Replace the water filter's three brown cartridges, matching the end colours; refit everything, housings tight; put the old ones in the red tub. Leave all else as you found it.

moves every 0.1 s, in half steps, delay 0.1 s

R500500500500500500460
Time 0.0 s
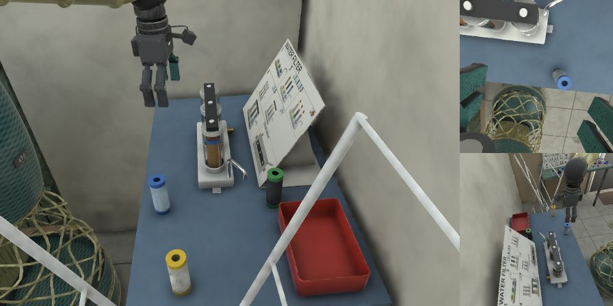C540 R461606435500600500489500401112e377525352

R505504509500514500460
R515508524500536500460
R530516546501558502460e514486572
R546526566500576500480e524488600
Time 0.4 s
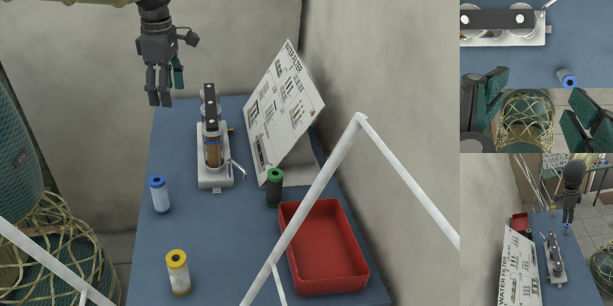C540 R463608439500600500472500404064e377523357

R558534577500584500500
R560534582500586500500
R559532585500588500500e527506631
R558532581499588498500e526514627
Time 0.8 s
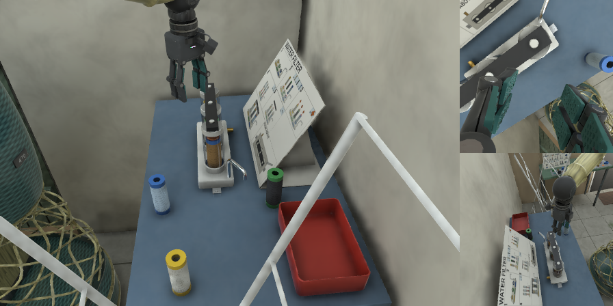C540 R475615455499600500420499439056e383522382

R550528565499578498500e519516608
R535520549501564497500e509514582
R519510527501542497500e503508548
R507502508
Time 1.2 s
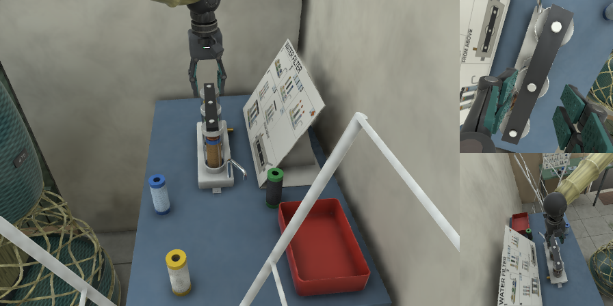C540 R485620468500600500401499489056e388525405

hold
R500500500500500500500
hold
hold
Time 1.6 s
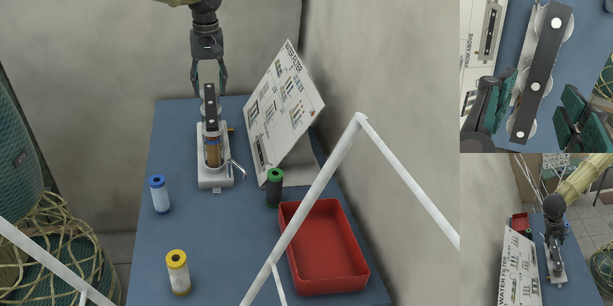C540 R485620469500600500400500493056e388526408

R498506501
R498516505
R498536507
R500554504
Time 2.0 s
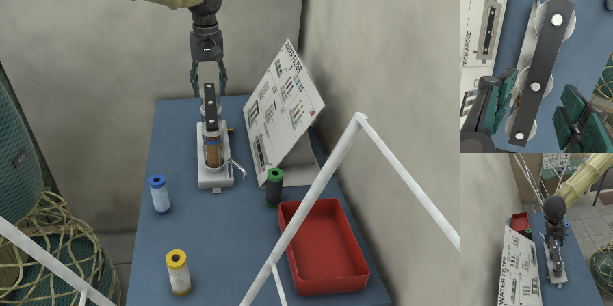C540 R485623469500600500400500492056e388526408

R501554502
R500542500
R498526501
hold
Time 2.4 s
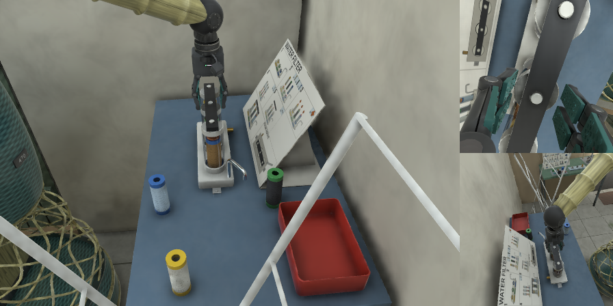C540 R485633470499600500400499492056e391528410

hold
R499498498502500499464
hold
R500498500500500500500
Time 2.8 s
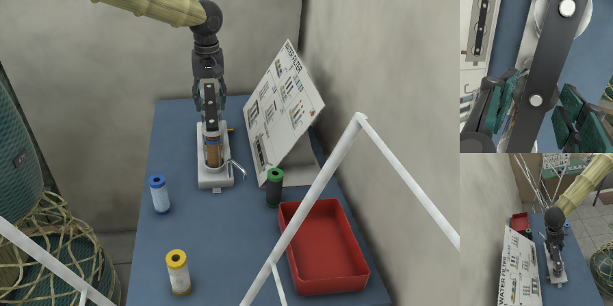C540 R485634470500600501400500492044e391529410

hold
R501496502e502500495
R500482500e497496492
R500464500e490492495
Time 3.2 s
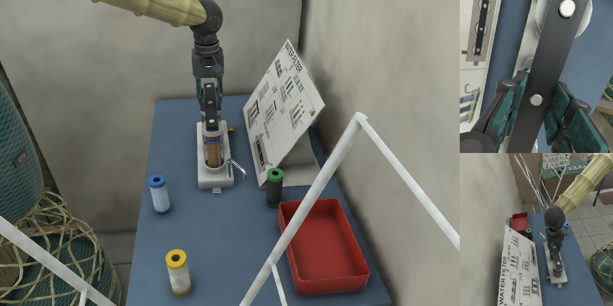C540 R485633470500600500400500492032e392529410

R496446501e483486494
R488440502e476482494
R465460509e465476498
R439488518e456472501
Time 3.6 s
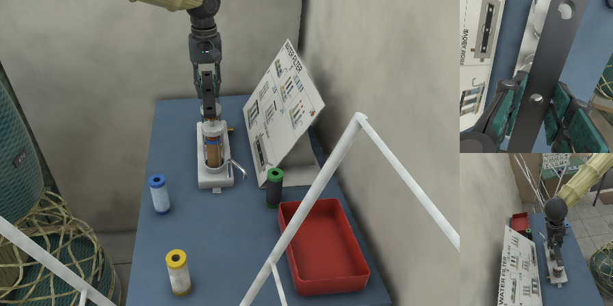C540 R483622470500600500400500492032e388526409

R417514524e453472507
R409530525e452472509
R411542524e457478512
R417552522e467484514
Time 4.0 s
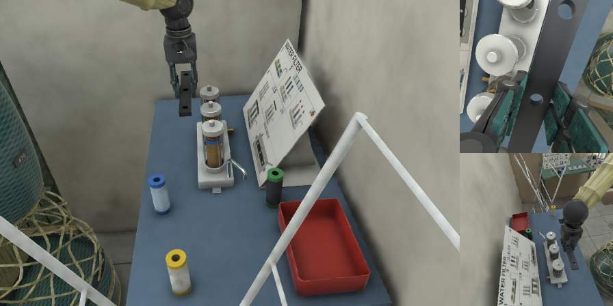C540 R465626475500600500400500492032e378520410

R425564521e491496499
R434574518e512504491
R449584512e517510506
R459590511500500500500e520514525
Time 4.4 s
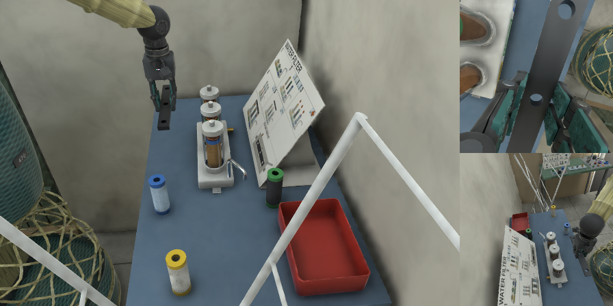C540 R450641479500600500400500492032e375518411

R467596510e525522533
R479598506e531526538
R488596502e535532536
R492590501e546536521
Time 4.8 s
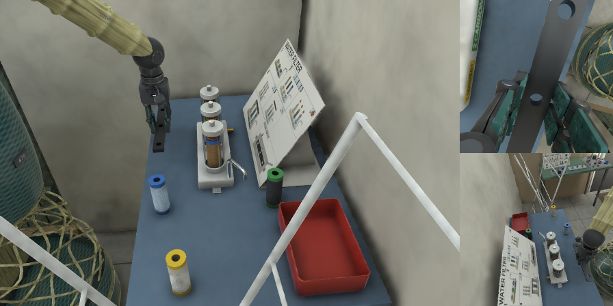C540 R444662481500600500400500492032e380522418

R496572501e546534504
R498550501e535524502
R497530499e523516498
R498514501e515510494
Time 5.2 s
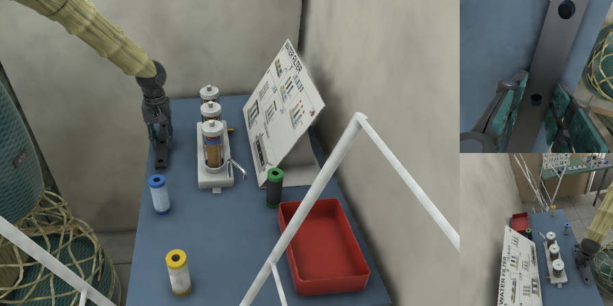C540 R444677481500600500400500492032e389530421

R500506500
hold
hold
R500498500500500500516
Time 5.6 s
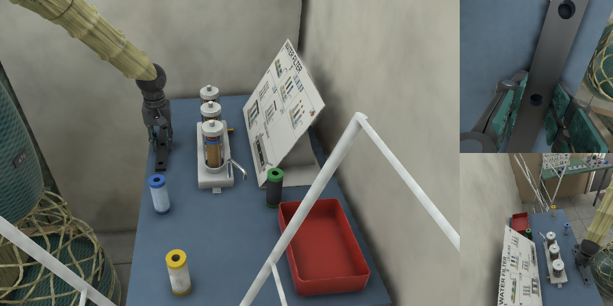C540 R444678481500600500400500492032e391531420

hold
R500500500
hold
R500496500
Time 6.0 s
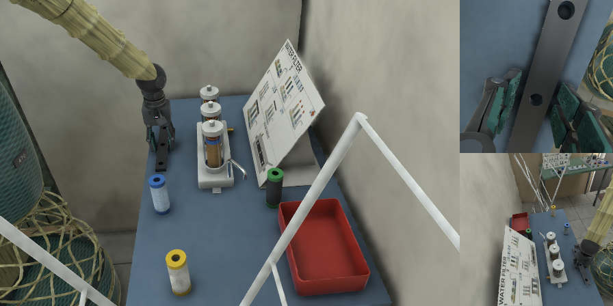C540 R444678481500600500400500492048e391531420

R500482500
R500464500500502500528
R500438500500508500500
R501418502500514500500e461466476
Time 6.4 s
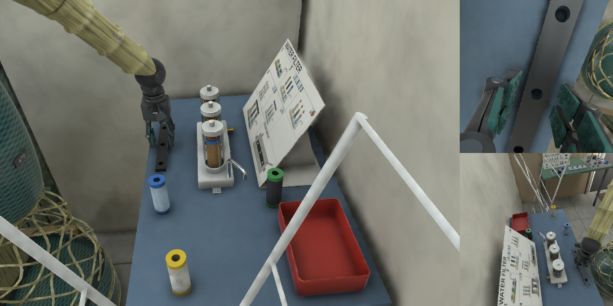C540 R444673481500600500400500494053e389529419

R505406502500518500500e456464474
R510402503500524500500e454468481
R517402505498526501500e455472487
R522402507498526501500e461476493
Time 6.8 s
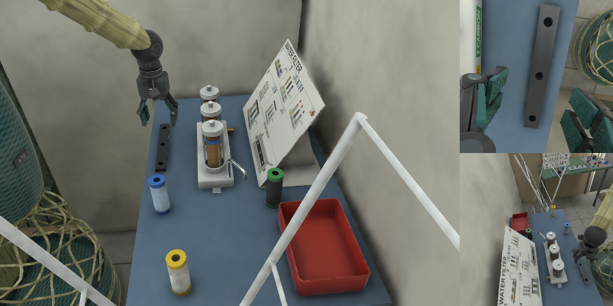C540 R445652482501600500400501509076e380521414

R531406510501524502500
R543414514501524502500
R560428518500526500500
R575446523498526501500e518518532
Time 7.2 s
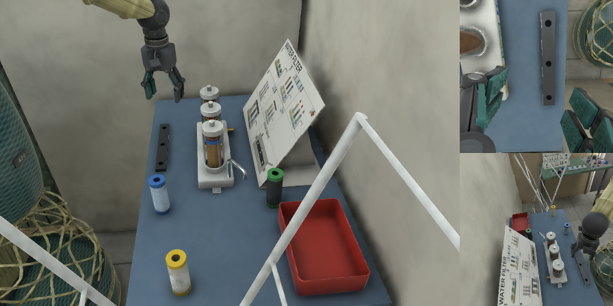C540 R453632484500600501404500528076e373517413

R589468527498526501500e542532538
R596488528500526500500e557542539
R594500529500524500500e576552515
R584506526499524498500e583556495
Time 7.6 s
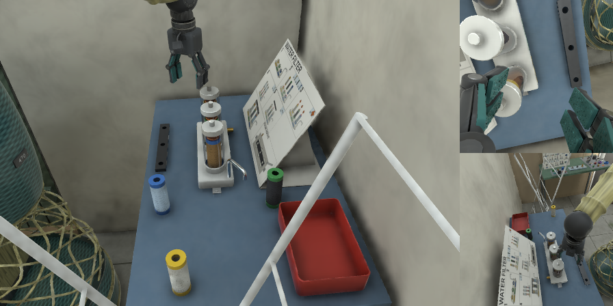C540 R472625490499600500411499546076e381523421

R563514515501520497500e562544494
R536516510501516497500e539530496
R514510508
hold
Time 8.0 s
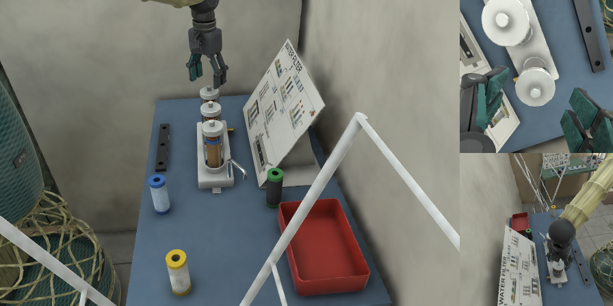C540 R483628493500600500419500558076e394533420

R499502498500500500500
hold
R500502500
R501512502
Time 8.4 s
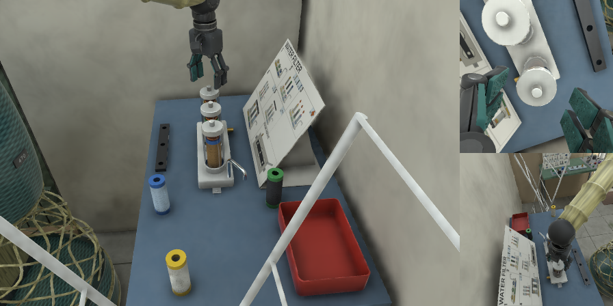C540 R483628493500600500419500558076e395534420

R499524503
R498538501
R500544500
R500540500e513510500
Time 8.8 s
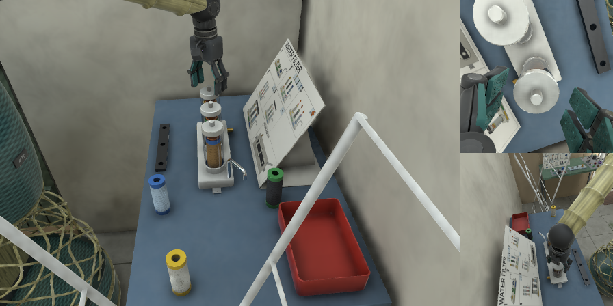C540 R483634493500600500419500558076e396535421

R498528501500500500467
R498512501
hold
hold
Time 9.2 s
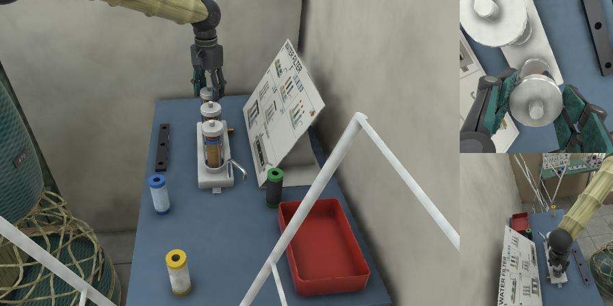C540 R483639493500600500419500558056e398536421

R500500500500490500500
R500500500500450500500
R500498500502410499500e536518448
R500498500502390499500
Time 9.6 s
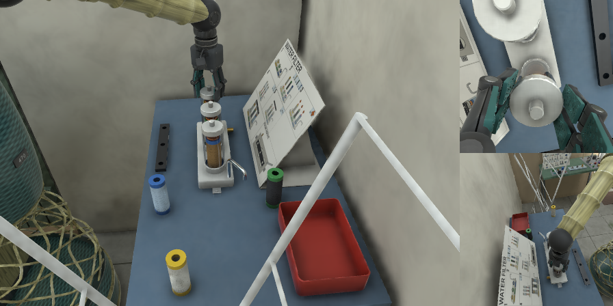C540 R483639493500600499407500537056e399537419

R500498500502388499500e545532438
R498498501502390499500
R498498501502390499500e543536444
R498498501502390499500
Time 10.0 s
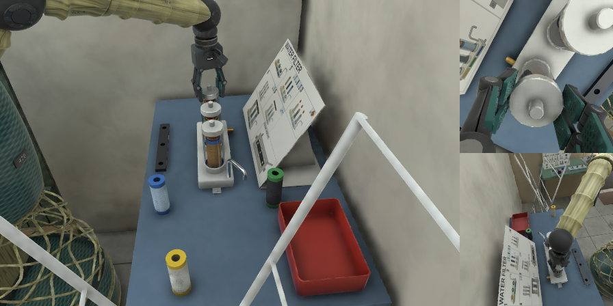C540 R483639493500600499410500456056e408543407

R498498501503390501500e540540451
R498498501503390501500
R498498501503390501500e535544457
R498498501502390499500
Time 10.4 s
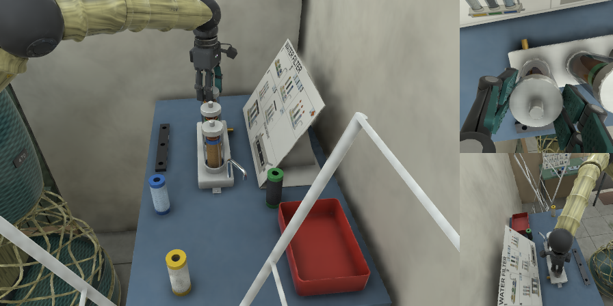C540 R483639493500600499472499404056e416551398

R497498499503390501500e531546463
R497498499503390501500
R497496499503392501500e529546470
R497496499503392501500
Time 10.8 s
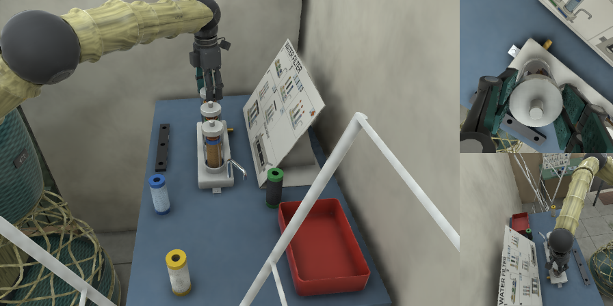C540 R483639494501600499552499415056e423560392

R497496499503390501500e527546475
R497496499503390501500
R499496498501390502500e521542482
R499496498501392502500
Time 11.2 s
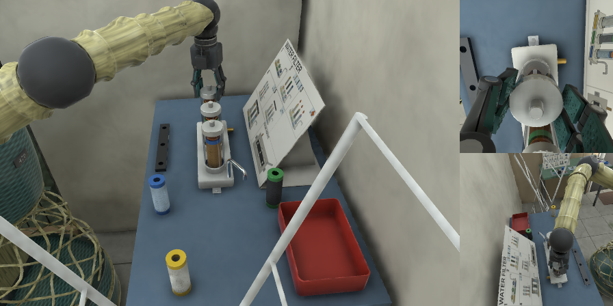C540 R483639494501600500598499480056e428569387

R499496498501394502500e519540487
R499496498500396500500
R499496498500396500500e516536492
R501496497500396500500
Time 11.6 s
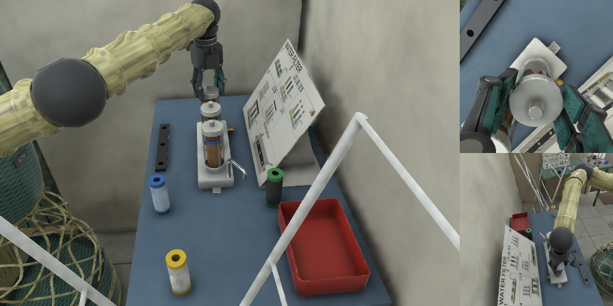C540 R483639494500600500583500556056e432577384

R501496497500398500500e512532493
R501496497500430500500
R501496497500472500500
hold
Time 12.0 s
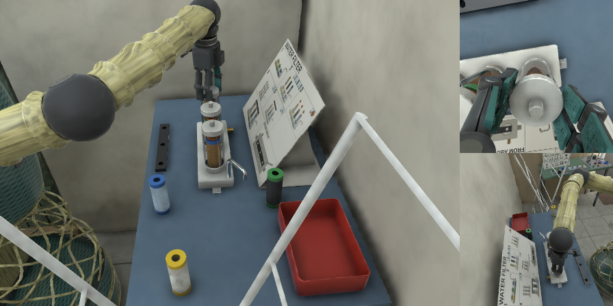C540 R483639494500600500536500593056e435584383

hold
R500500500500500500500
hold
hold
hold
R500500500500500500500
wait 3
R500498500500502500514
R501496497500512500500
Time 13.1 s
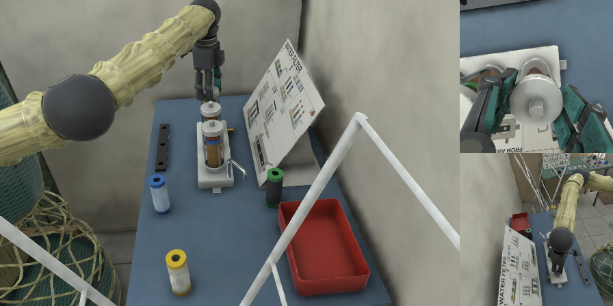C540 R483639494500600500535500594056e435584383

R501496497500548500500e494484500
R500498500500584500500e491476503
R499500503500600500500
R498500501500604500500e486466507
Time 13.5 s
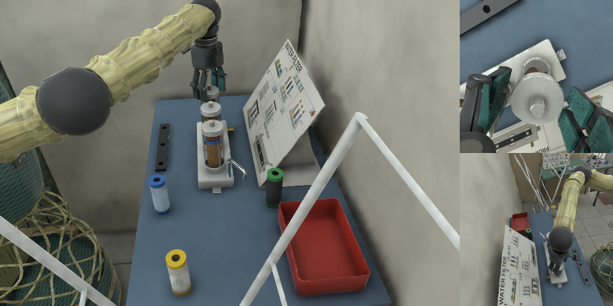C540 R483639493500600500571500570070e433581383

R498498501501604502500
R500500500501604502500e485468510
R500498500500606500500e483464511
R498500501498608501500e481464513
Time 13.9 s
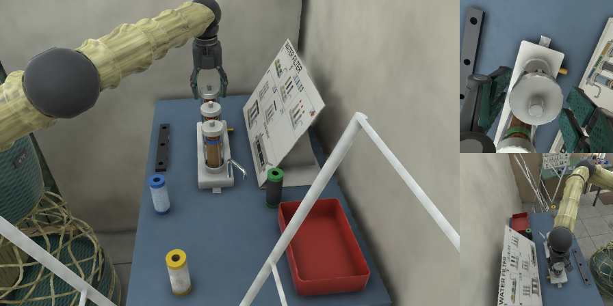C540 R483639493500600500600500499070e430573385

R498498501500610500500
R500500500500610500500e478462517
R500498500501610502500
R500500500501608502500e476460522
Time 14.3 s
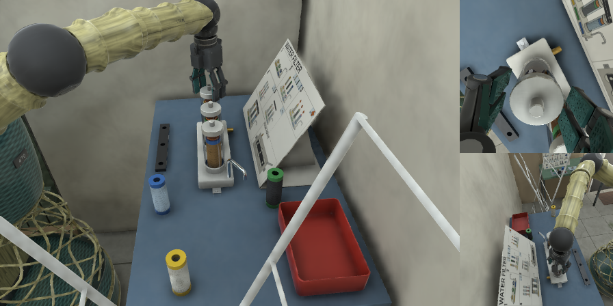C540 R483639493500600500567500426070e425565388

R500498500498608501500e475460524
R498498501498610501500
R500500500500610500500e468458529
R498500501500608500500
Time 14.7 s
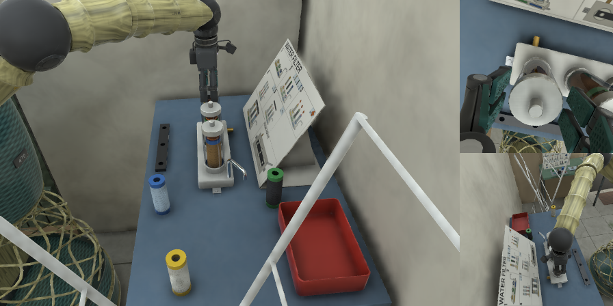C540 R483639493500600500491500400070e420556394

R500500500500608500500e468460533
R501498502500610500500
R500500500501610502500e464464541
R500498500500610500500e463466544
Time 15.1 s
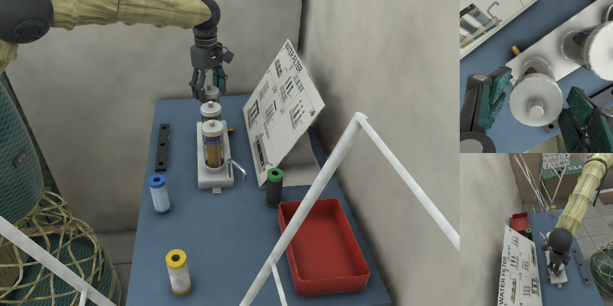C540 R483639493500600500421500439070e412547402

R500498500498610501500
R498500501498608501500e460468553
R498500501500608500500
R499500498500608500500e458476554
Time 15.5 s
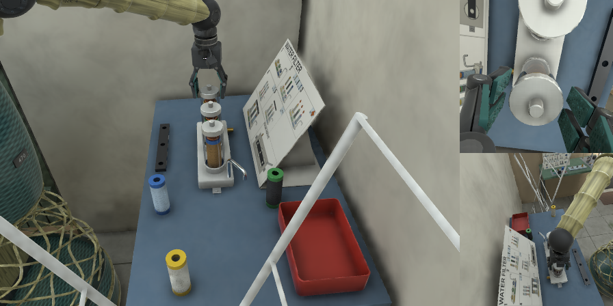C540 R483639494500600500401500517070e404540413

R500498500500576500500
R500498500500532500500
R501500497
hold
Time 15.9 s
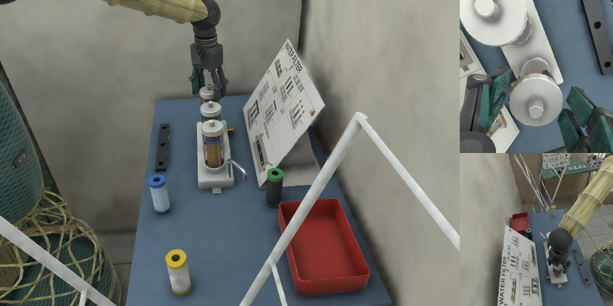C540 R483638493500600500419500559070e398536421

R499500503500498500473
hold
R500500500500496500500
R500500500500464500500
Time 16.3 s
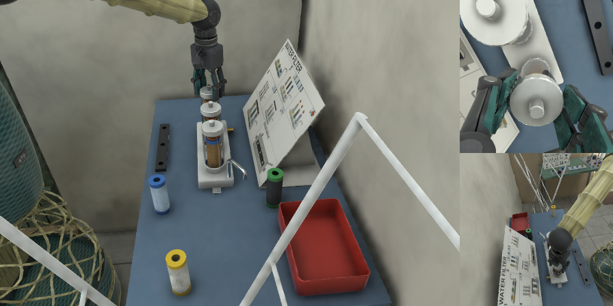C540 R483638493500600500418500558057e398536421

R498500501500418500500e533516456
R498500501500392500500e544526439
R498500501502384499500
R498500501502384499500e544534441
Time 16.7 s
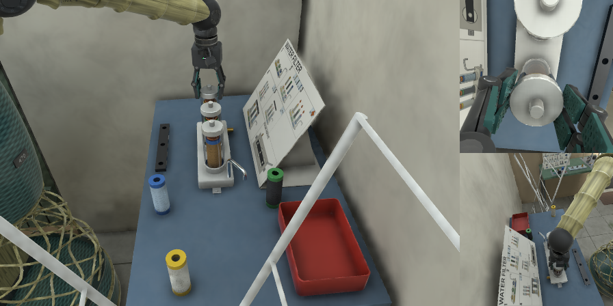C540 R483638493500600499400500501057e404540413

R498500501502384499500
R498500501502384499500e542540446
R498500501503384501500
R498498501503384501500e540546451
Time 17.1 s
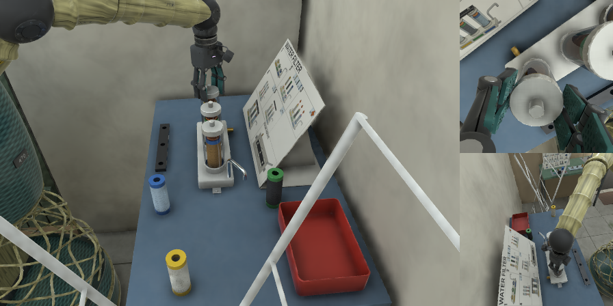C540 R483638494500600499435499424057e412547403

R498498501503386501500
R498498501503388501500e536546459
R498498501503390501500
R498498501503390501500e531546467
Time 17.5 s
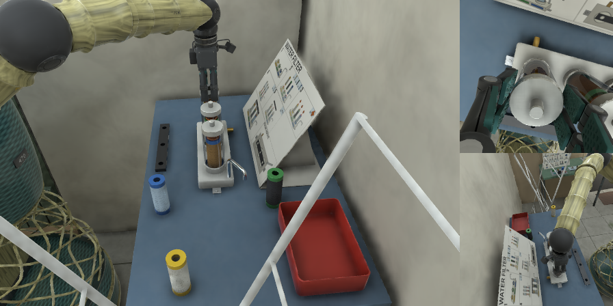C540 R483638494501600499515499401057e420556394

R498498501503390501500
R498498501503390501500e528546472
R498498501503392501500
R498498501503392501500e525546480
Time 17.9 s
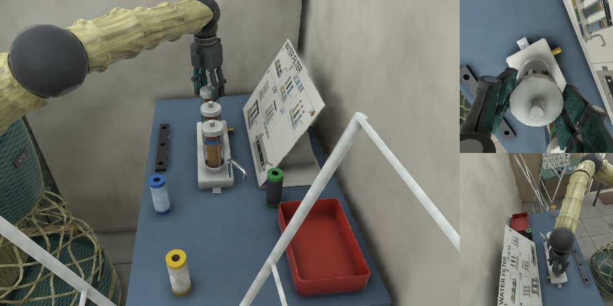C540 R483638494501600499583499444057e426565389

R498498501501390502500
R498498501501390502500e522544485
R498498501501394502500
R500498500501396502500e517538489
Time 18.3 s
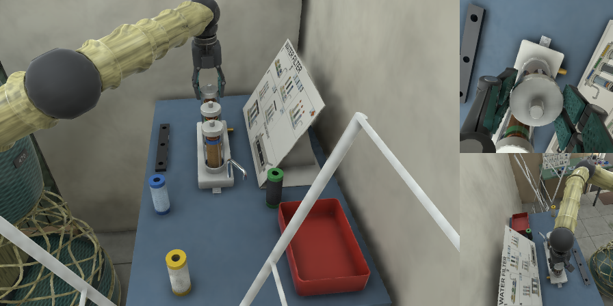C540 R483638494501600500598499522057e430574385

R498498501501396502500
R500498500501402502500e514536493
R498498501500434500500
R500500500500478500513
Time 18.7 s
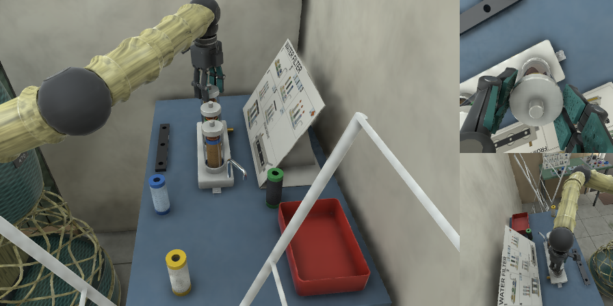C540 R483638494500600500558500582057e434581383

R500500500501534502500
R498500501501580502500e491478505
R498498501500600500500
R498500501498604501500e486468507
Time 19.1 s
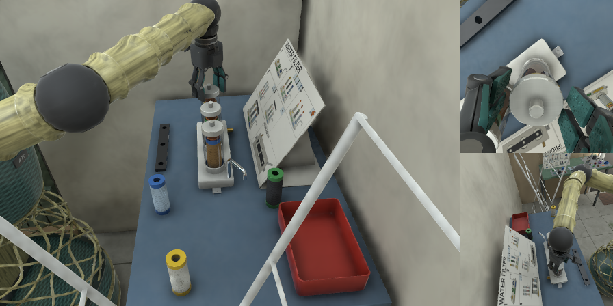C540 R483638494500600500582500558070e433580384

R500498500498606501500
R500500500500606500500e485466510
R500498500500608500500
R500500500501608502500e480464514
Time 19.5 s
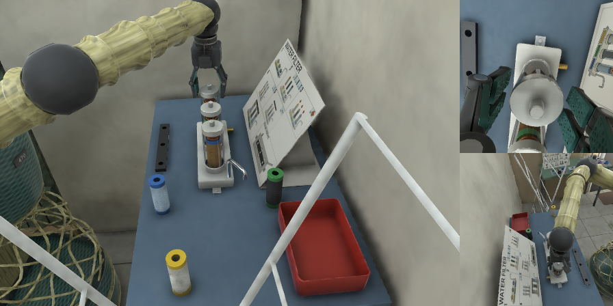C540 R483638494500600500598500482070e429572386

R500498500500608500500e480464514
R500500500500610500500
R500498500500610500500e475458520
R498498501501608502500
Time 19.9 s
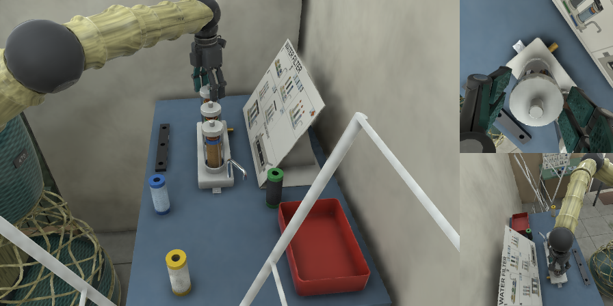C540 R483638493500600500553500415070e425563389

R500500500501608502500e473460525
R500498500498612501500e470460528
R500498500498614501500
R498500501500614500500e465456537
